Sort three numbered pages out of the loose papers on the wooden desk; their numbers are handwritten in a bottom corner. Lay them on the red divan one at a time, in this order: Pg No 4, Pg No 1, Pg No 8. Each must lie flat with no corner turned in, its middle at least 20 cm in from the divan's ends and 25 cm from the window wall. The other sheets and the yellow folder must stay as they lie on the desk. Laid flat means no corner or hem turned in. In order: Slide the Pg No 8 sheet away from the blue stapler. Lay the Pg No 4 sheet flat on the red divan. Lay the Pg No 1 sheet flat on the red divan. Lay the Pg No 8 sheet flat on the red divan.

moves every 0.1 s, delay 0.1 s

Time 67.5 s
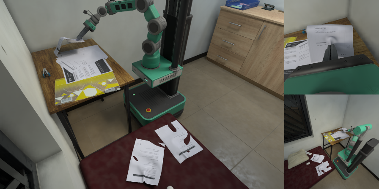C543 R379623546431559458448500585002e505565545

R499443500
R500443500
R500446499
R500454499
R499467500
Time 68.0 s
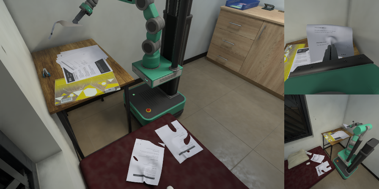C543 R379593545431559458447500585002e504562545

R500482500
R500493500
hold
hold
hold
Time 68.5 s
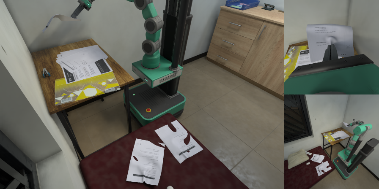C543 R379588545431559457447500585002e503562546

hold
hold
R505500487500498500500
R510500471500496500500
R516499455500494500500
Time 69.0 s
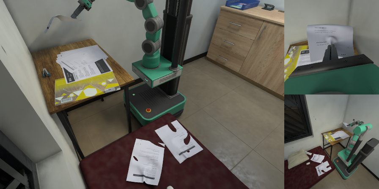C543 R381588540432558456445500584002e505561544

R519500447500492500500
R522500444500491500500
R523500442499491500500
R524499442499491500500
R524500443499491500500
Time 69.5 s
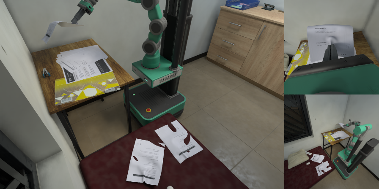C543 R391588512439558446434500575002e516560537

R526500445500491501500
R528500445500490501500
R529500445500490500500
R530500446499489499500
R531500446499489500500
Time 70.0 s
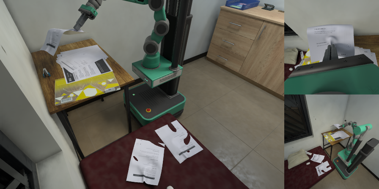C543 R405588485448558437423500564002e525561536

R532500447499489500500
R534500447500489500500
R535500449500488500500
R536500450500488500500
R537501451499488500500
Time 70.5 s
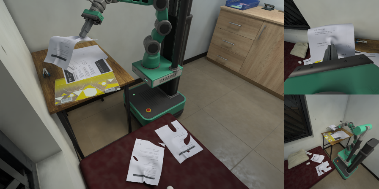C543 R420588461459558429413499550002e529561538

R539501451499488500500
R539501452499489500500
R540502453500489500500
R541504455500489500500
R542505456499490500500
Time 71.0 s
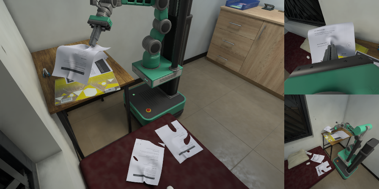C543 R439589437473558423405499532002e528561541

R543505456499490500500
R544506457499491500500
R544508458500491500500
R546508460500491500500
R546508461499491500500
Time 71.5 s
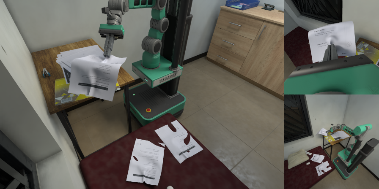C543 R464593413487558420401499515002e524561542

R546509462499492500500
R546510462499492500500
R547511462500492500500
R546512462499492499500
R546514463499492499500
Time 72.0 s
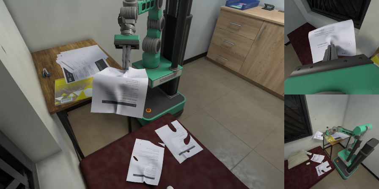C543 R485598396497558419400499503002e520561538

R546517463499492500500
R546520465499492500500
R545522466499493500500
R544526468498494499500
R544528469498494499500
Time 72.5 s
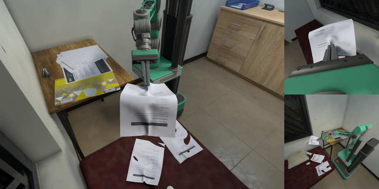C543 R510609376509557418401500489002e516563523

R543531470498494499500
R542534471498494500500
R540537473498494500500
R539539475497495499500
R537541476497495499500
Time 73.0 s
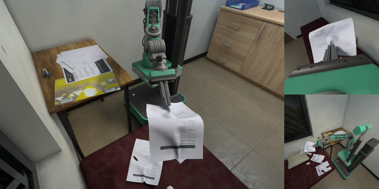C543 R531626363517555418402500480002e518568509

R537542477497495499500
R536542478498496499500
R536543478498496499500
R536543478497496499500
R535542478497496499500
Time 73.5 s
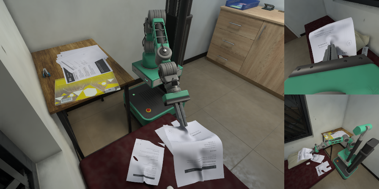C543 R548645352523553418404501473002e522575496

R537543478497496499500
R536543478498495499500
R535542478498495499500
R535542478497496499500
R536542478497496499500
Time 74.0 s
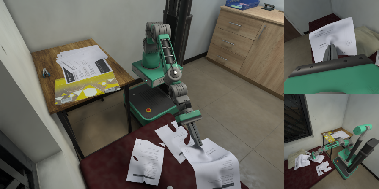C543 R567666341530550419406501465002e528590481

R536543478497496499500
R536542478497496499500
R535545479498496499500
R531547484498496500500
R525552490498496500500
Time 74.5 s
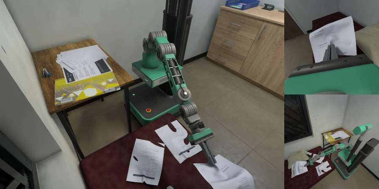C543 R585687331537547420409501459002e536614468

R513554502499497500500
R502556513
R492553522501499500500
R487553527503500501500
R484549528503500501500
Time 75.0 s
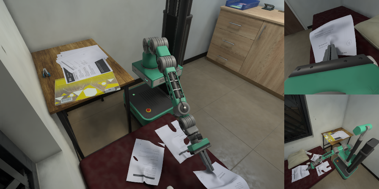C543 R589714336539548421410500456002e539632465

R485545527503500502500
R486544527503500502500
R487540526503500502500
R488539524503500501500
R489537520503500501500
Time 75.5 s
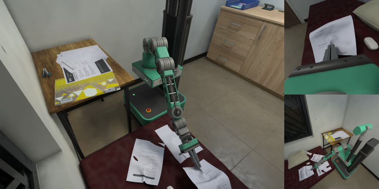C543 R582738350537553424410500456002e536637466

R491533515502500501500
R494527511501500501500
R496524509501500501500
R497521507
R498514504501500500500e497519510
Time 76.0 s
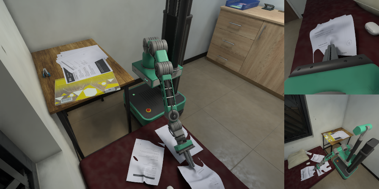C543 R579751356537556425410500456002e536644467

hold
hold
hold
hold
hold
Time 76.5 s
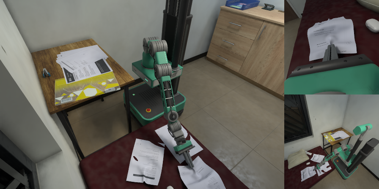C543 R578753356537556426410500456002e535648469

hold
hold
hold
hold
hold
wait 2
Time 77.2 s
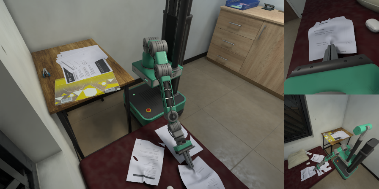C543 R578753356537556426410500456002e535648469

hold
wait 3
R500502501501500501540
hold
hold
hold
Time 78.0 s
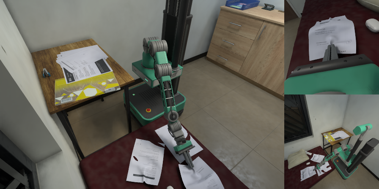C543 R578753356536556426410500456009e535648469

hold
hold
hold
R499502501500500500500
R498497502
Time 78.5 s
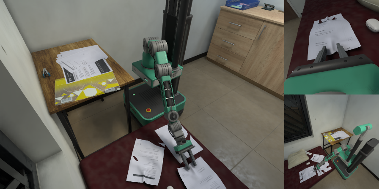C543 R579753356536556426410500456041e535648469

R497486504501500500500
R497472506
R496459508
R495453511501500501500
R494449511
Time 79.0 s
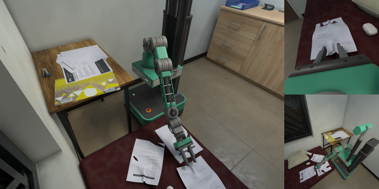C543 R577741360536557426410500456042e534632471

R494448512
R493449513
R493450514
R493451514
R494455512
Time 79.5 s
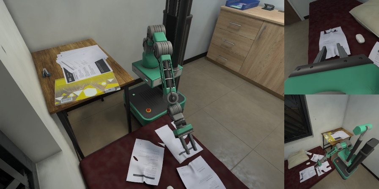C543 R573716366536557426410499456042e531608479

R495464509
R497477506
R498488503
R500496501
hold
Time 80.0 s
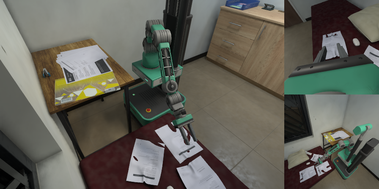C543 R571703370536557426410500456042e530599484

hold
hold
hold
hold
hold
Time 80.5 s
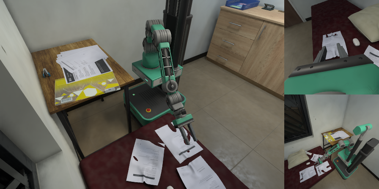C543 R572703370536557426410500456042e530599484

hold
hold
hold
hold
hold
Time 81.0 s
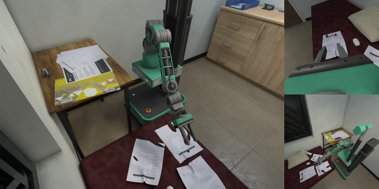C543 R572703370536557426410500456042e530599484

done
